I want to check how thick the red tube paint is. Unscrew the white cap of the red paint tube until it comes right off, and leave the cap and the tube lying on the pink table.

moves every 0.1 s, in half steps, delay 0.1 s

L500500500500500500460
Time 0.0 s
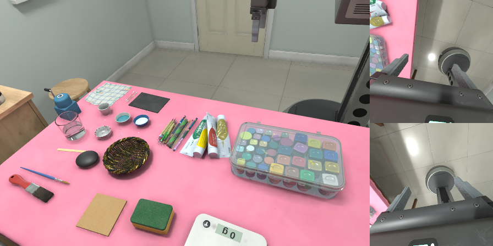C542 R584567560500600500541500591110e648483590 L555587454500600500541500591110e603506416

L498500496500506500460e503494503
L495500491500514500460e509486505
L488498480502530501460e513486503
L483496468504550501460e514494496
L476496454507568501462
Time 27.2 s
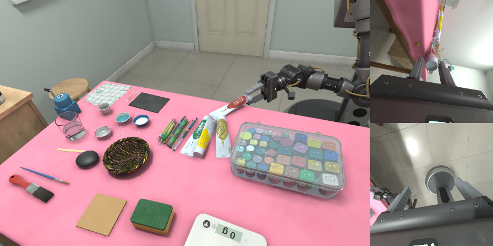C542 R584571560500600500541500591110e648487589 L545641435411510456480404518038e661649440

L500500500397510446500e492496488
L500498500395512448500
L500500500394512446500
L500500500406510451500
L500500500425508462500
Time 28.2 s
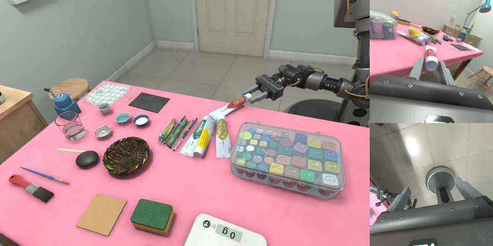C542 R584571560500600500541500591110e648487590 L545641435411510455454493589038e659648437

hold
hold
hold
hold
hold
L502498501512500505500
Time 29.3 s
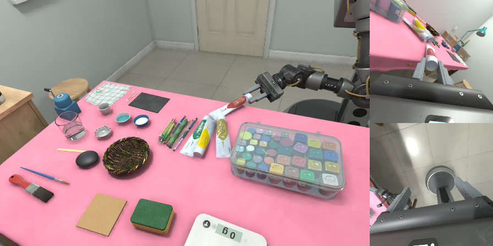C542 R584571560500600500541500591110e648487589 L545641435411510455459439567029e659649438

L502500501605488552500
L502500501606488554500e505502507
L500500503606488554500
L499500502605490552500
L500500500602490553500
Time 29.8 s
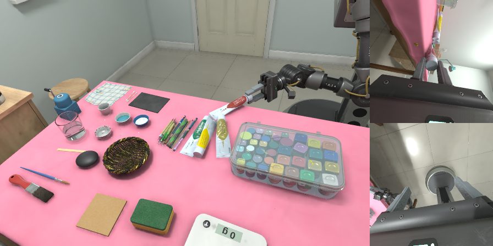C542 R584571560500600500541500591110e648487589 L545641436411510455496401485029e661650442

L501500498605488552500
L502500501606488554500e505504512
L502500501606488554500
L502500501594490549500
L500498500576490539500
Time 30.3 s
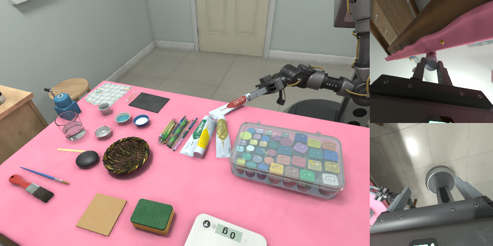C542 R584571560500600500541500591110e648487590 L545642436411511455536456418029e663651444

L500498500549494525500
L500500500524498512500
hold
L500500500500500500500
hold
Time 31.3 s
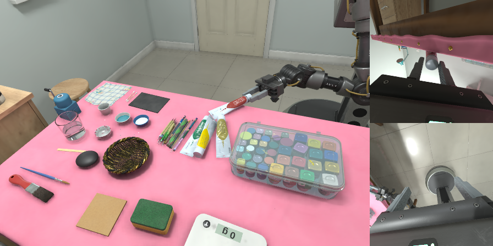C542 R584571560500600500541500591110e648487589 L545641435411511455542479412038e663651446

hold
L507500504
L513496506
L524494512501498498500
L530490514504498493500
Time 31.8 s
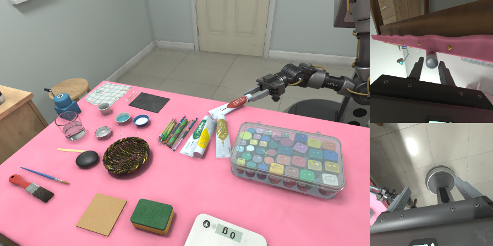C542 R584571560500600500541500591110e648487589 L548641437411511455542479412038e665652447

L528486513510494482500e492516548
L521482507513490472500
L510484503514490470500
L504486501513490472500
L503486497513490475500e382512675
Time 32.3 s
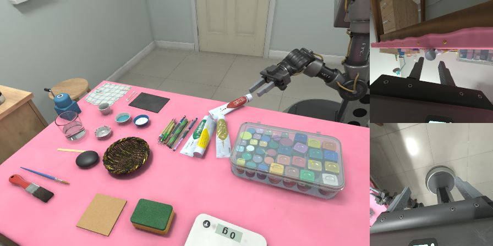C542 R584571560500600500541500591110e648487589 L552637438419533451544479413038e654657468

L504488498512492476500e351482709
L503490497511492478500e328446706
L503496503509494479500e319416673
L500492500510492482500e318384646
L502494501510492482500e323350634
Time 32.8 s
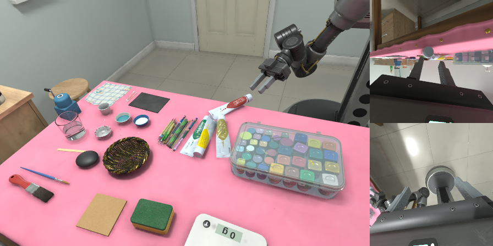C542 R584571561500600500541500591110e648487589 L553634437429550450545479413038e615644511

L502496504511494480500e337332610
L504498508511494480500e364332574
L502494504513492475500e370318541
L502492501518488463500e380308518
L497488500523488457500e399310497
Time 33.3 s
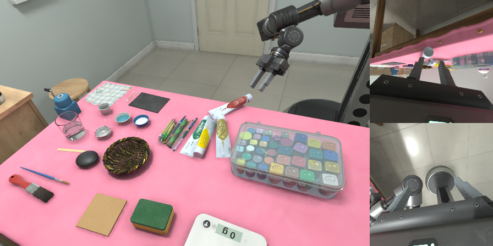C542 R584571561500600500541500591110e648487589 L553632438443567452546479414038e581602528

L498486499526486449500e423324486
L498484496526484446500e445340473
L498482493527482445500e457354467
Re500500500 L498482493526482446500e464368450
L497482495526484446500e468384438
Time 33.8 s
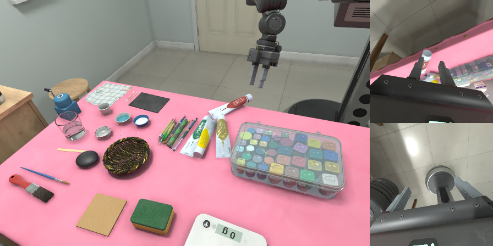C542 R584571561500600500541500591110e648486590 L552629437484593466548477415038e567563521

L494488498526486446500e472398420
L488492498528486448500e473406403
L487502500528488448500e474426383
L486510501529492449500e478442363
L485514503531494450500e484458340
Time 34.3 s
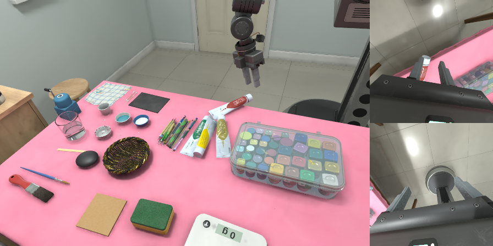C542 R584571561500600500541500591110e648487590 L550629437530595489546476415038e560542495

L485516506529494452500e494478319
L486514507527494458500e503506316
L491510505520496470500
L494504501512498482500
L496500502
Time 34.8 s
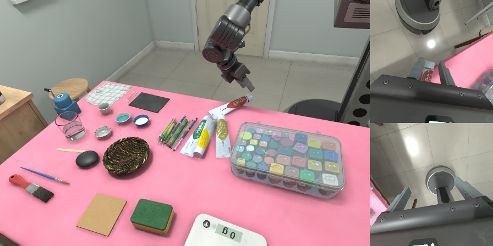C542 R584571560500600500541500591110e648487590 L547632438558581509542479412038e561543458

L499498502503500497500
hold
hold
L503508500
L505516497500500503500
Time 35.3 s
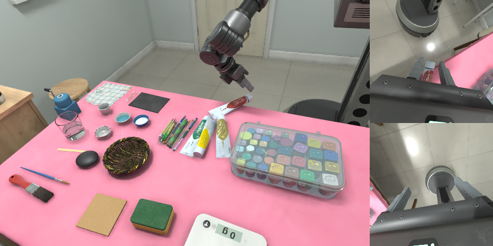C542 R584571560500600500541500591110e648487590 L547632438559580510542479412038e561544455

L508528494502500504500
L509538492503500505500
L509540492
L508536494503500503500
L504524498
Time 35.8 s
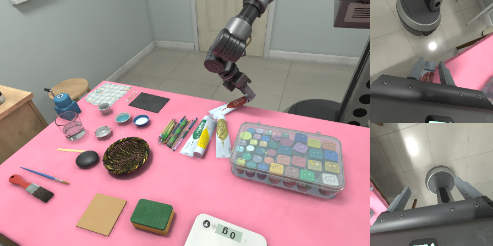C542 R584571560500600500541500591110e648487589 L549641437557581511543482411038e560550456

L503514500
hold
L500502500
hold
L500500500500500500462
hold
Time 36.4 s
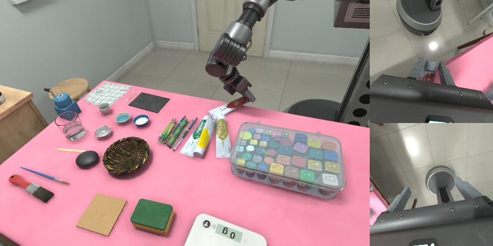C542 R584571560500600500541500591110e648487590 L549643436557581512543483411038e560551456

hold
hold
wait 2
L500490500
L501478498
L498458496499504502500
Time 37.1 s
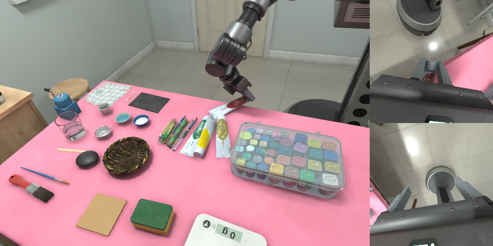C542 R584571560500600500541500591110e648487589 L549641436557581512543483411029e560550456

L493444489497510500500
L483444476496522499500
L473458460493534496500
L464472447491544498500e496508507
L459482440491550498500e493512521
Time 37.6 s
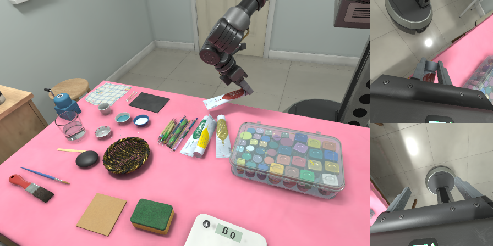C542 R584571560500600500541500591110e648487590 L544630429558581496523479405029e560546457

L457484439490552500500e490524525
L459488440489552501500e489532532
L457492439489552501500e490532538
L457496439489550501500e490532541
L457496439489550504500e492536548
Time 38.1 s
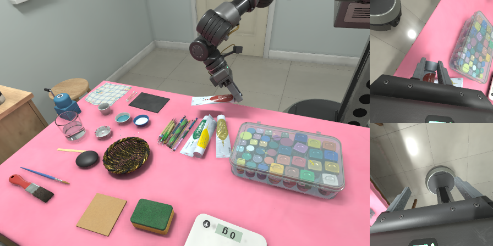C542 R584571560500600500541500591110e648487589 L533627414550579465480471406029e558552464

L456496440491552505500e488538555
L457496439491552505500e492542553
L457498439491552505500e495546550
L458498437492552506500
L458498437494552508500
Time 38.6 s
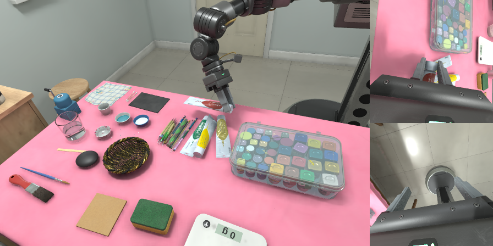C542 R584571560500600500541500591110e648487589 L523627399527577442443464426029e556563475

L460498439492552509500
L463500438492552509500
L464500440494552511500
L465498438494552511500
L467498439494552511500
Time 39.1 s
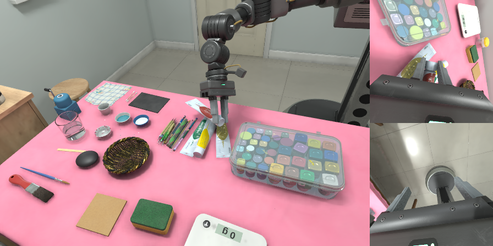C542 R584571561500600500541500591110e648487589 L513627384493575434420456459029e557574478

L467500439495552512500
L469502441498552512500
L471502440498552512500
L473502444497550510500
L475500448494546511500
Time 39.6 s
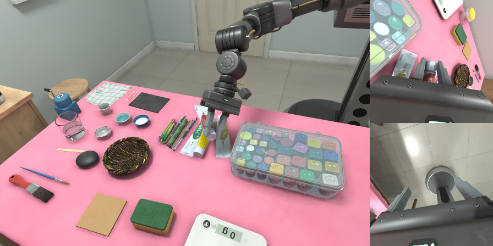C542 R584571560500600500541500591110e648487590 L505628369460571442414449498029e559580466

L482500462487534510500
L491502480479524506500
L497502495476512504500
L502502501479504503500
hold
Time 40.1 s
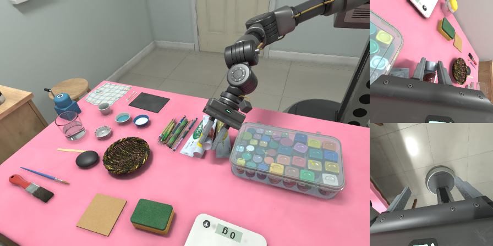C542 R584571561500600500541500591110e648487589 L502629365446560441418447522029e561589466

hold
hold
hold
hold
L501504498501498496500
L504510498505498491500
